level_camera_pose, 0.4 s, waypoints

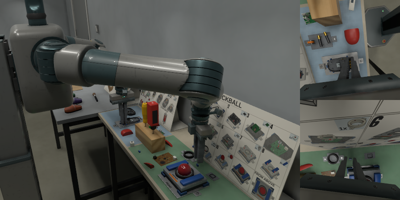R 184 619 917, 0 100 0, 23 0 -97, 23. L -166 627 1310, 0 100 0, -90 0 -44, 8. Base. Camera 656, -1 36 93, 100 3 0
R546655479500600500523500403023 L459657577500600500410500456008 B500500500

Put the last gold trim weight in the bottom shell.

L458657577500600500410500456023
